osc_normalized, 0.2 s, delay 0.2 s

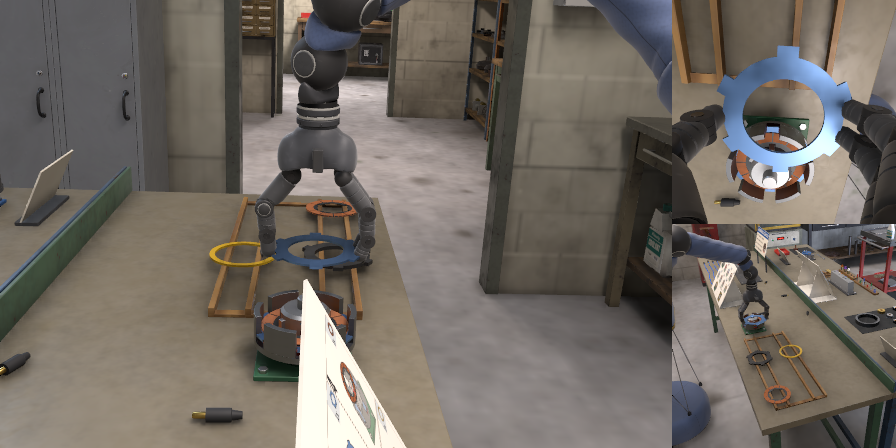R 608 -433 126, -1 -2 -100, -100 -1 1, 112, tips 0 -70 177, 15 64 178, -15 64 178. Base. Camera 611 562 489, -3 -95 -32, -100 2 4

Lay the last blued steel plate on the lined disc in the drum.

[0.021, 0.245, -0.018, 0.003, -0.019, 0.011, -0.28, 0.000, 0.000, 0.000, 0.000, 0.000, 0.000, 0.000, 0.000, 0.000, 0.000, 0.000, 0.000]
